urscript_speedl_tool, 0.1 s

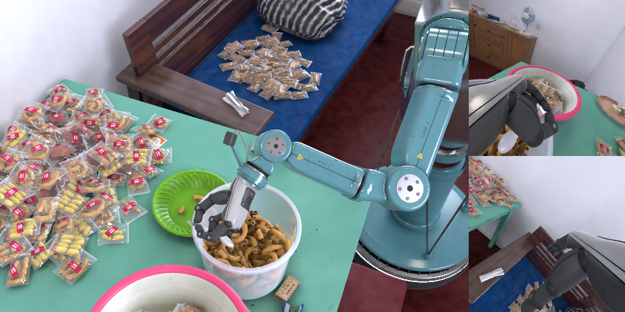R 95 804 1306, 0 100 0, -93 0 38, 96, tips 15 -12 123, 21 106 124, 4 106 125. L -72 911 608, -85 51 -12, -19 -9 98, 0, tips 18 -35 107, 19 -54 108, 7 -45 62. Camera 1085, 0 75 66, 100 -1 0

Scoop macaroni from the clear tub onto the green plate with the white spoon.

speedl(in_tool([0.000, 0.000, 0.000, 0.00, 0.00, 0.00]), a=5) # right
rq_move(0) # right
set_thumb([0.000, 0.000, 0.000]) # right
set_index([0.000, 0.000, 0.000]) # right
set_middle([0.000, 0.000, 0.000]) # right
speedl(in_tool([-0.093, -0.010, -0.010, 0.00, -0.14, 0.07]), a=5) # left
rq_move(255) # left
set_thumb([0.000, 0.000, 0.000]) # left
set_index([0.000, 0.000, 0.000]) # left
set_middle([0.000, 0.000, 0.000]) # left
